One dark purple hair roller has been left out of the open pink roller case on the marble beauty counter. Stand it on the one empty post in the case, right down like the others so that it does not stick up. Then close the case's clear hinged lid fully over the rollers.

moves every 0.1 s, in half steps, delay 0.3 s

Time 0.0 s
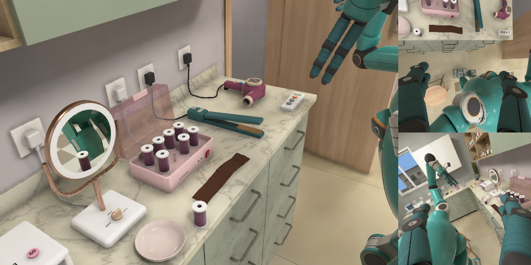C531 R611541486435508424431536563126t500425646i512574647m488574647e652608553 L562548399493590543564471571126t500575645i512426647m488426647e579544318

hold
Le480508502
Le451520509
Le432526516
Le425526524
Le429524526
Le439522527
Le453516525
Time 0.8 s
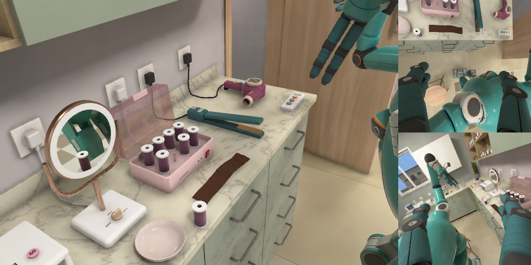C531 R611541486435508424431536563126t500425646i512574647m488574647e652608553 L562548399493590543564471571126t500575645i512426647m488426647e566549321

hold
Le483506510
hold
hold
hold
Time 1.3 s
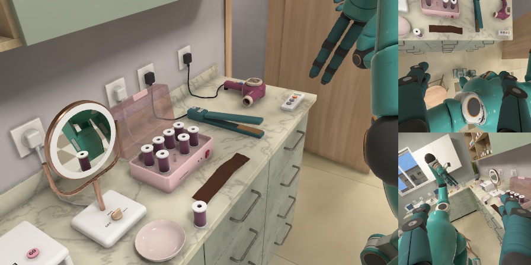C531 R611541486435508424431536563126t500425646i512574647m488574647e652608552 L562548399493590543564471571126t500575645i512426647m488426647e555552326

Le496504504
hold
L498500500
hold
hold
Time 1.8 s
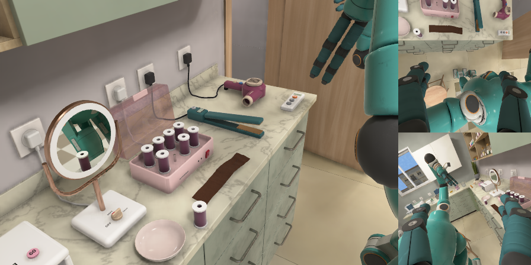C531 R611541486435508424431536563126t500425646i512574647m488574647e652608553 L562549399493590543564471571126t500575645i512426647m488426647e554553327

hold
Le493504505
hold
hold
hold
hold
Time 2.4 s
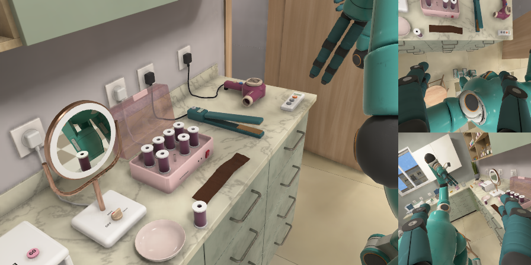C531 R611541486435508424431536563126t500425646i512574647m488574647e652608553 L562548399493590543564471571126t500575645i512426647m488426647e554553328

hold
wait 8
L492510499502498502500t500492500i500509500m500509500
L484522498502498504500t500488500i500512500m500512500e497524492
L470540495503496506500t500489500i500511500m500511500e509534473
L455562491503492510500t500491500i500511500m500511500e517550458
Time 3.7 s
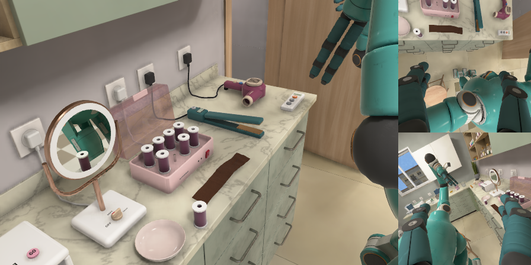C531 R611541486435508424431536563126t500425646i512574647m488574647e652608553 L562548399493590543564471571126t500575645i512426647m488426647e553554328

L433590486506488515500t500493500i500511500m500511500e527578437
L414610478510484521500t500494500i500511500m500511500
L401624471511480525500t500494500i500511500m500511500
L399630467509478527500t500493500i500511500m500511500
L411620470507480525500t500493500i500511500m500511500
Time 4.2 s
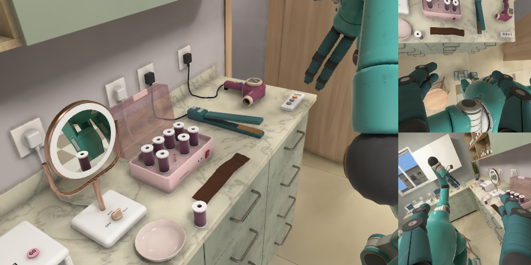C531 R611541486435508424431536563126t500425646i512574647m488574647e652608553 L556557399490589545565472571097t500559646i512445647m488445647e552563324

L430596482506486519500t500492500i500504500m500504500
L435586491506490515500t500492500i500504500m500504500e546568467
L435586489506490515500t500491500
Re502500500 L437586487506488515500t500500499i500504500m500504500e551554476
L437586487508488515500t500490499i500512499m500512499e553550480
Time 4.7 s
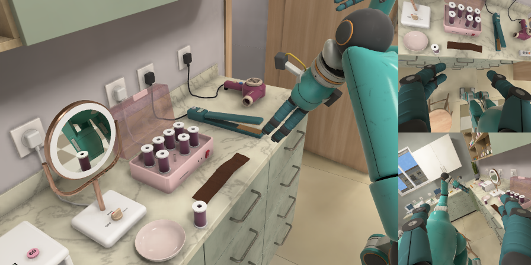C531 R611541486435508424431536563126t500425646i512574647m488574647e652608553 L534585393466581548558478578074t500549646i512458647m488458647e567587308

L437586489508490515500t500499500i500501500m500501500e548550485
L437586489506490515500t500486499i500507499m500507499
L437584491506490517500t500501500i500495500m500495500
L437586489506488515500
L445574490507490513500t500505500
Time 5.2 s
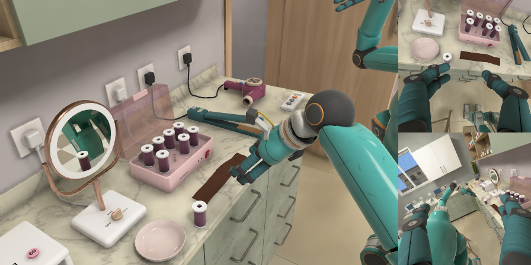C531 R611541486435508424431536563126t500425646i512574647m488574647e652607553 L516608390451572549553480582058t500540646i512465647m488465647e579600303

L453564493505492511500i500497500m500497500
L466546496503494508500
L478528498502496504500
L490514497502498502500
L496506500
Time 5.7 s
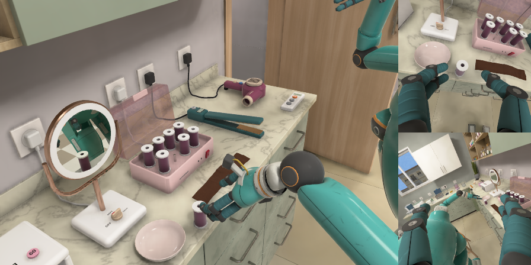C531 R611541486435508424431536563126t500425646i512574647m488574647e652608553 L501628387439563548549482586062t500540645i512461646m488461646e584611305

L498502500
hold
hold
hold
L501508506
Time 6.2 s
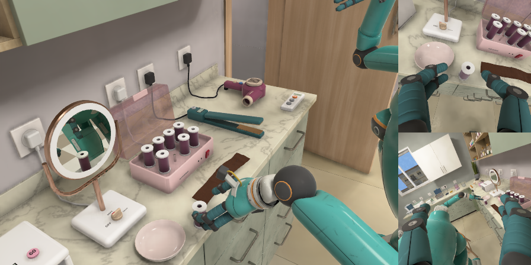C531 R611541486435508424431536563126t500425646i512574647m488574647e652608553 L499630387437562548548482586063t500540645i512461646m488461646e584613305

L501518512
L498528520
L493536525
L485540524
L477536522
L480528516
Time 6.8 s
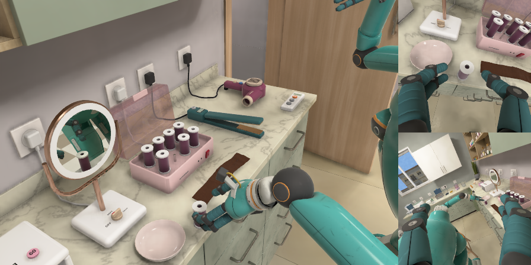C531 R611541486435508424431536563126t500425646i512574647m488574647e652608553 L499635390437562548548482586063t500540645i512461646m488461646e582616307

L487518511
L493508505
hold
L500500500
Lt500496500i500504500m500504500
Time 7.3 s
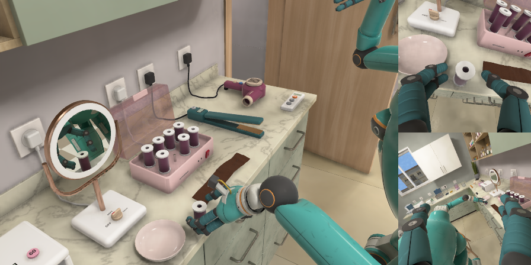C531 R611541486435508424431536563126t500425646i512574647m488574647e652608553 L495642394437562548548482586063t500540645i512461646m488461646e578619310

Lt500495500i500505500m500505500
L498502500t500499500i500501500m500501500
Lt500492499i500506499m500506499
L500500500t500498500i500502500m500502500
Lt500491499i500507499m500507499
Lt500502501i500500501m500500501
